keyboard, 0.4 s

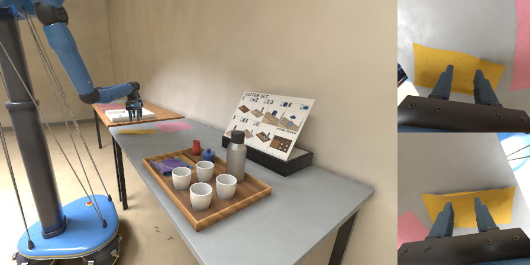R -449 318 1304, 2 100 0, -99 2 -16, 40. L -471 319 1443, 2 100 0, 99 -2 15, 40. Base. Camera 1233, 1 30 96, 100 -2 0

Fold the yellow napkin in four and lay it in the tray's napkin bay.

R> a4 r1 w3 e3 j1 L> d4 r1 w1 e4 j1
